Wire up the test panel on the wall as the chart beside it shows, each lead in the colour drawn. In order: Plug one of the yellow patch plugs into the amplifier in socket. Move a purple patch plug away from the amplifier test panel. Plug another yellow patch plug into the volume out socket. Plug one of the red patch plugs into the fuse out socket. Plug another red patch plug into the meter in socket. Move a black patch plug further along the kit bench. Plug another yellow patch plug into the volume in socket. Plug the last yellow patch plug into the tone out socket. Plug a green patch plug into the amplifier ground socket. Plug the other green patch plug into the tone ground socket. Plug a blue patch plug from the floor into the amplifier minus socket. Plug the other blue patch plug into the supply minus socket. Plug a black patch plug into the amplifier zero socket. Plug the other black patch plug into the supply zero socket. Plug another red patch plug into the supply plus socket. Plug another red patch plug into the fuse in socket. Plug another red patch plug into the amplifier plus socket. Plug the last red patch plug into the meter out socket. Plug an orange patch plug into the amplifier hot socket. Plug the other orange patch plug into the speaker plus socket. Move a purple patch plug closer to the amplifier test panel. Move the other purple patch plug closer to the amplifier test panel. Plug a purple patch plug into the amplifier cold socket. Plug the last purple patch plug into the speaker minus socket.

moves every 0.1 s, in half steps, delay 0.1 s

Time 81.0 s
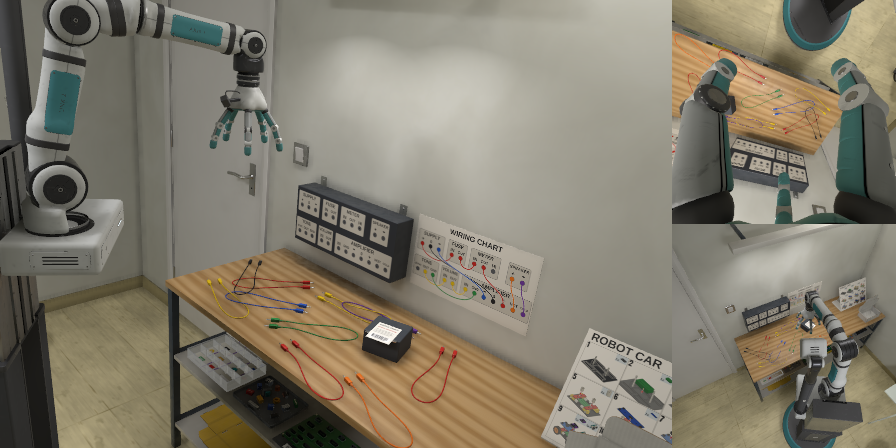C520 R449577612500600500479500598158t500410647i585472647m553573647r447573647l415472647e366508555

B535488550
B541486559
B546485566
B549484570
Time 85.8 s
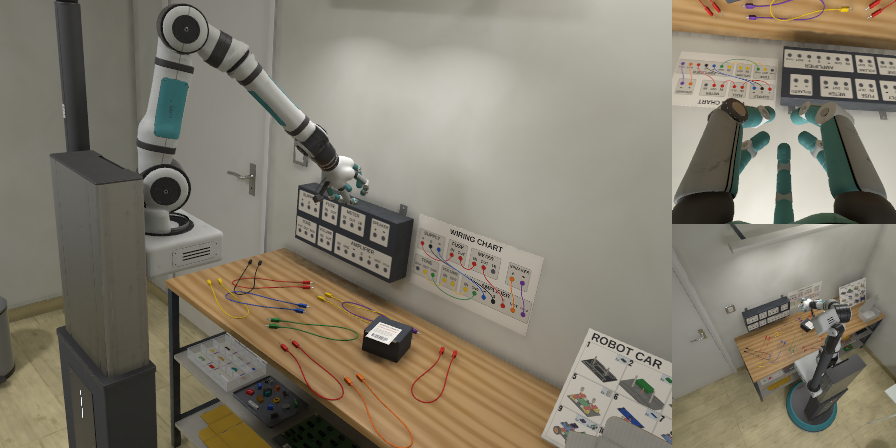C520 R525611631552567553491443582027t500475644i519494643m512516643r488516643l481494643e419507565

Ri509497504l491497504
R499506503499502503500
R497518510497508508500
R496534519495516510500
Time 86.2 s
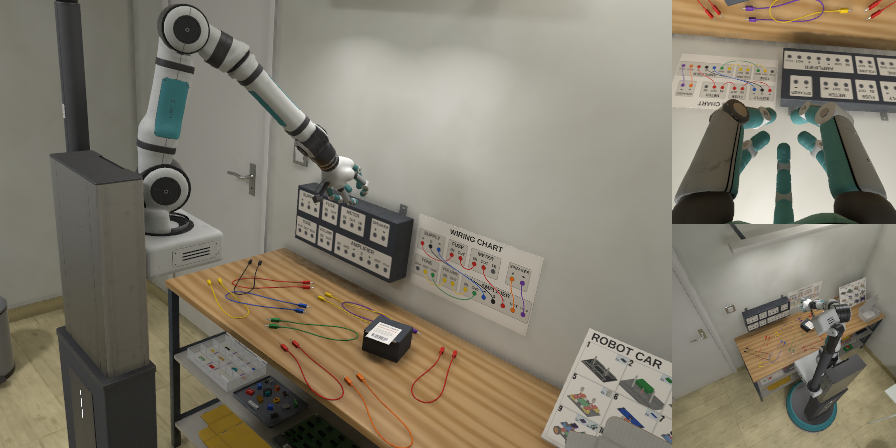C520 R525613632551569551495444582041t500471646i527491646m516523646r483523646l473491646e420508566

R497550527495524508500
R495558532495526508500m501501500r500501500
R495546526497522508500
R497530516497514503500
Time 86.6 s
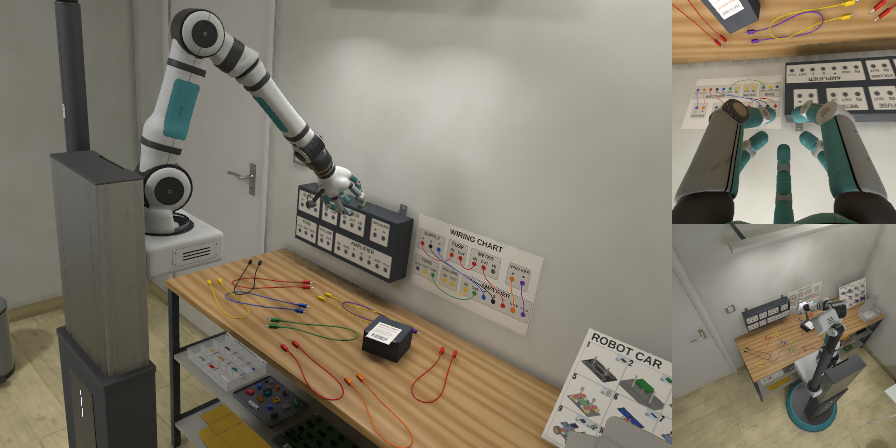C520 R524625638555574539513447584043t500470646i528491647m517524646r483524646l472491647e427510573

R497522510498510501500
R497522508500510500500
R497522508500510500500
R497524510499510498500
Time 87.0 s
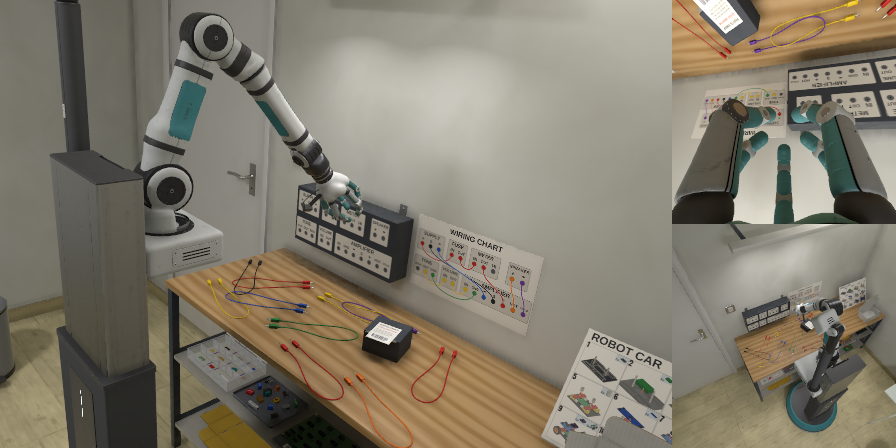C520 R524630641557576533520449583043t500470646i528491647m517524646r483524646l472491647e430511577

R497524510500510500500
R496524512500510500500
R496538517499516498500
R494556524502520495500
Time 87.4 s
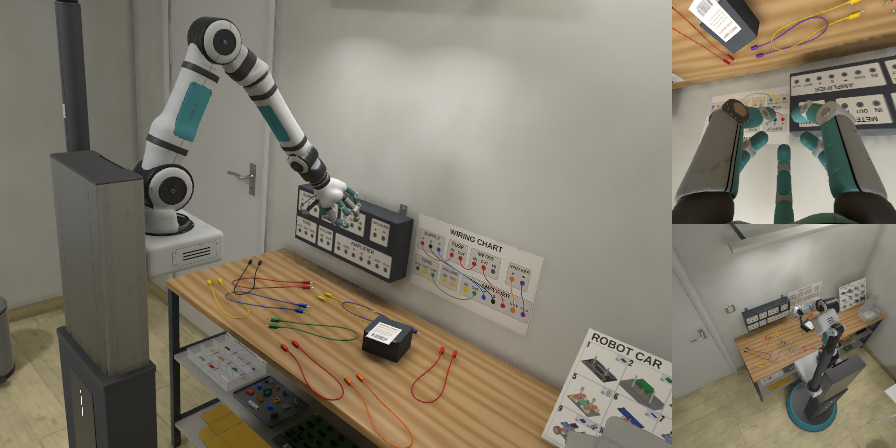C520 R523637644560575527528449581043t500470646i528491647m517524646r483524646l472491647e434514583

R495558526506520493500
R495550521512514493500
R497542514517510494500
R498536511519508495500
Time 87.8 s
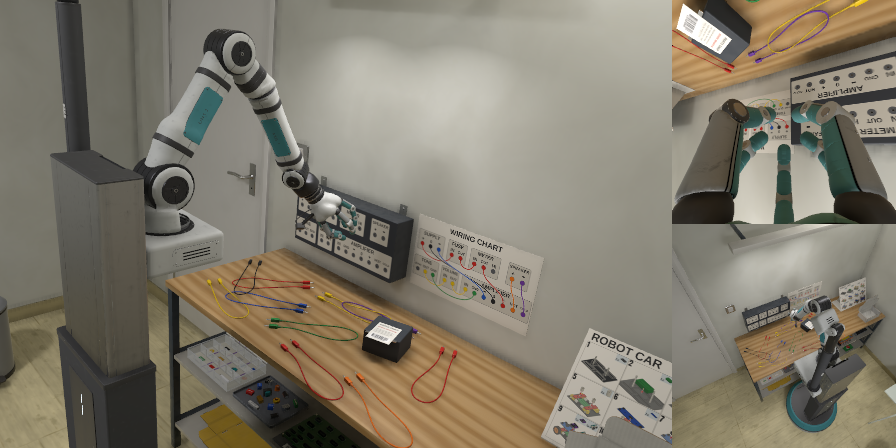C520 R523649649567570525534441573043t500470646i528491647m517524646r483524646l472491647e441520594

R498534511525504499500
R498534511529502502500
R499534509530502506500
R499534509531502510500
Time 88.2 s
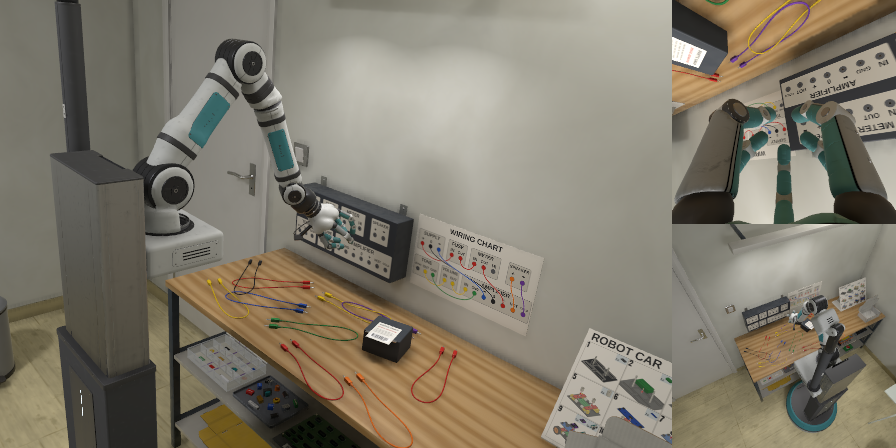C520 R522657653567565537537428559043t500470646i528491647m517524646r483524646l472491647e447525598

R498534511533502513500
R498534511535500519500
R500534511536500523500
R499534509535500525500
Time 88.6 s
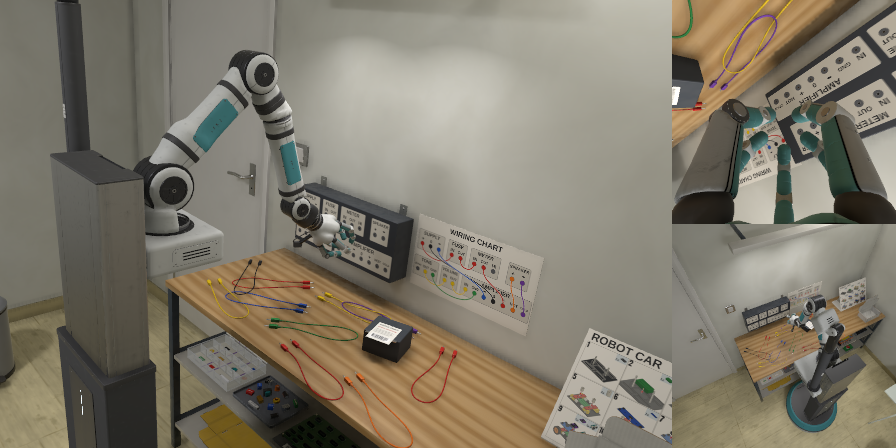C520 R522665656558562552548421539043t500470646i528491647m517524646r483524646l472491647e456532599

R499534509537500529500
R500534511536500533500
R498536511534498539500
R498536511533496541500
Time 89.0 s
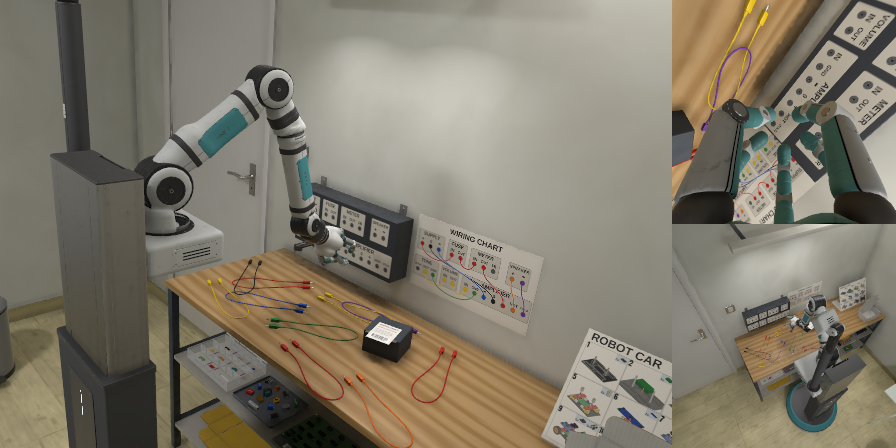C520 R521673660543559569567429519043t500470646i528491647m517524646r483524646l472491647e466540598

R500536511531494542500
R500538511528494545500
R500538511522492547500
R500536511518488547500
